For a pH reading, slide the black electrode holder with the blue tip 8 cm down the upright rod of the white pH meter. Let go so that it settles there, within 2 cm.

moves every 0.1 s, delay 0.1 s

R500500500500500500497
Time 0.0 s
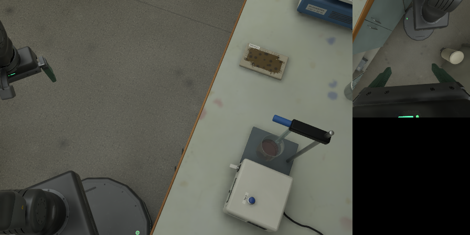C571 R411696336500600500408500462110e397631245

R509499499499499499500
R522499498497497497491
R537498498495495495500
R549497497493493493495
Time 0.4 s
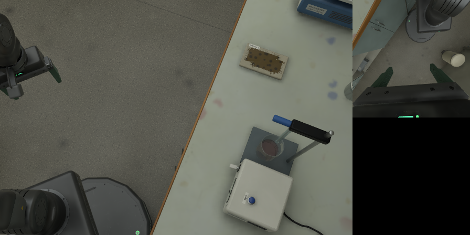C571 R421695335504600496409502458101e395631248

R554497497492492492500
R555497496492492491494
R556496496492492491500
R556496496492492491494
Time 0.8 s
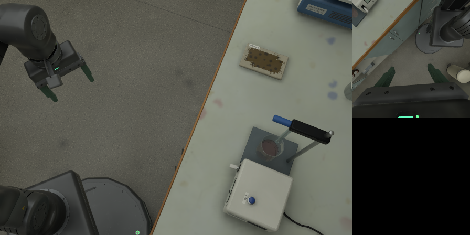C571 R445694333517597485416506447090e395630259

R556496496492492491500
R556496495492492491495
R556496496493492492500
R556496496492492492494
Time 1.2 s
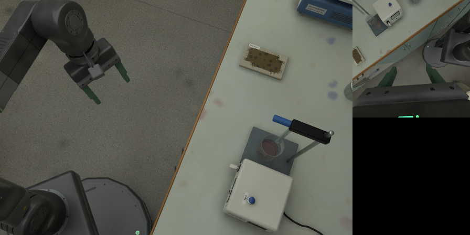C571 R470693331530593477424508436079e400630270

R556496496492492491500
R556496496492492491495
R555495496492492491500
R555496496493492491494
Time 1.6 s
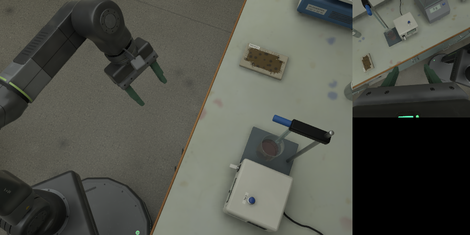C571 R495691329543585470433508426068e408632280

R555496496493492491500
R556496496492492491500
R555496496492492491500
R555496495492492491500
